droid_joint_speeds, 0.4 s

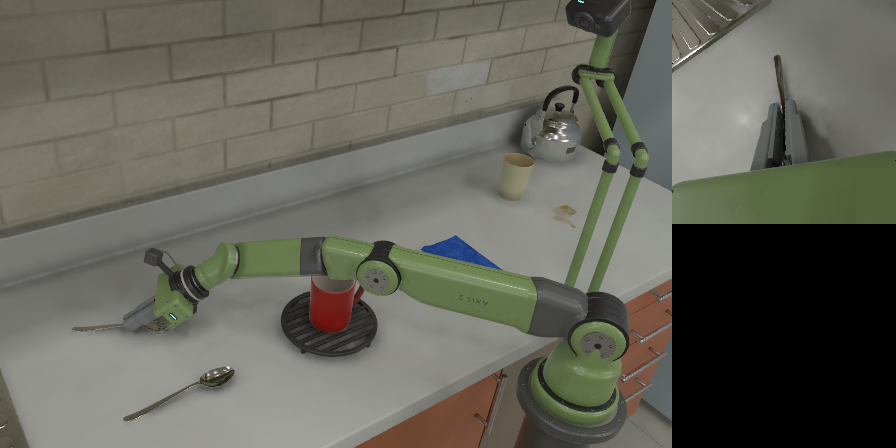R joints 9 85 26 43 33 107, 767 -27 7, 77 26 -59, 32 -95 -1, 7. Camera 299 806 846, 11 -83 -55, -98 -18 8

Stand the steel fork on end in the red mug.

[0.03, -0.07, 0.10, 0.09, 0.06, -0.17, 1.00]
